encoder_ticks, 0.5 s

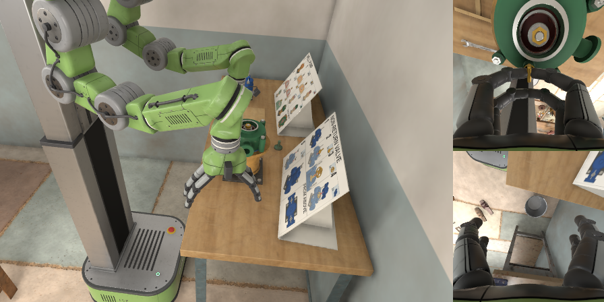R joints 24 -22 92 46 111 158 71, 445 -360 307, 0 -1 -100, 96 28 0, 126, tips 18 -82 142, 18 82 142, -18 82 142, -18 -82 142. L joints -17 -30 87 50 126 143 -112, 425 81 230, -7 -2 -100, 28 -96 0, 1, tips 19 9 130, 18 -8 131, -18 -5 129, -18 5 129. Torso joints 827. Base. Camera 483 -854 836, -5 78 -62, 99 11 5
2317,1801,3097,2573,3308,3844,2860,126,18,-82,142,18,82,142,-18,82,142,-18,-82,142,1853,1704,3038,2620,3481,3678,769,1,19,9,130,18,-8,131,-18,-5,129,-18,5,129,827,0,0,2048

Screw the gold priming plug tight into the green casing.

2318,1800,3097,2574,3308,3844,2860,126,18,-83,141,18,82,142,-18,82,142,-18,-82,142,1854,1726,3012,2663,3448,3739,974,7,19,12,130,18,-12,130,-18,-8,128,-18,8,128,827,0,0,2048
